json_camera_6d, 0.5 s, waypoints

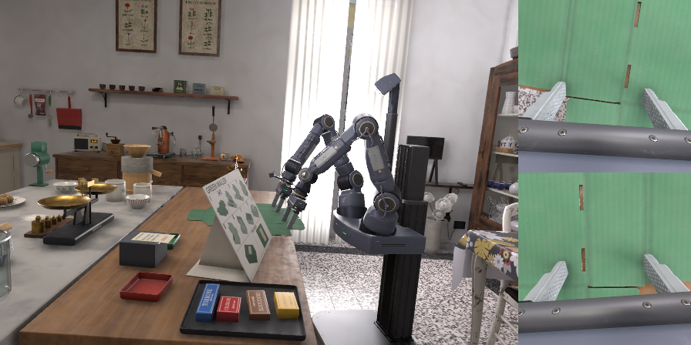R 83 176 1879, -40 91 9, -14 -15 98, 100. L 121 218 1614, -40 91 9, -14 -15 98, 100. Base. Camera 463, 6 -99 -15
{"right": {"position": [0.083, 0.176, 1.879], "rotation": [-0.908, -0.377, -0.184, -0.135, -0.153, 0.979], "gripper": 0.100}, "left": {"position": [0.121, 0.218, 1.614], "rotation": [-0.904, -0.384, -0.186, -0.137, -0.153, 0.979], "gripper": 0.100}, "base": [0.000, 0.000, 0.000]}

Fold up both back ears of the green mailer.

{"right": {"position": [0.034, 0.157, 1.873], "rotation": [-0.935, -0.312, -0.167, -0.128, -0.141, 0.982], "gripper": 0.100}, "left": {"position": [0.074, 0.198, 1.604], "rotation": [-0.931, -0.323, -0.172, -0.126, -0.158, 0.979], "gripper": 0.100}, "base": [0.000, 0.000, 0.000]}
